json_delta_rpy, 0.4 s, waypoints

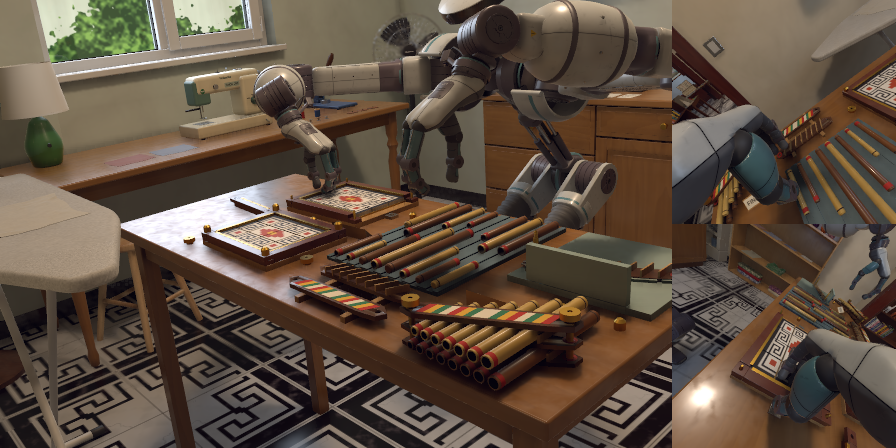R 691 -66 846, -5 -4 -100, -11 99 -3, 29, tips 22 33 153, 30 83 155, 6 82 154. L 817 507 977, 0 0 -100, -100 -1 0, 58, tips 22 -19 153, 30 -97 155, 6 -97 155. Base. Camera 1543 1336 1265, -50 -81 -31, -82 56 -10

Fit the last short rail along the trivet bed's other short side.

{"right": {"position": {"x": 10.2, "y": -3.8, "z": 10.7}, "rotation": {"roll": 0.0, "pitch": -0.2, "yaw": -5.5}, "grip": 0.29, "thumb": {"thumb_x": 0.0, "thumb_y": -2.9, "thumb_z": 0.0}, "index": {"index_x": 0.0, "index_y": 2.4, "index_z": 0.0}, "middle": {"middle_x": 0.0, "middle_y": 2.5, "middle_z": 0.0}}, "left": {"position": {"x": 0.0, "y": -0.1, "z": 0.1}, "thumb": {"thumb_x": -0.1, "thumb_y": -0.3, "thumb_z": 0.0}, "index": {"index_x": 0.0, "index_y": 0.2, "index_z": 0.0}, "middle": {"middle_x": 0.0, "middle_y": 0.1, "middle_z": 0.0}}}
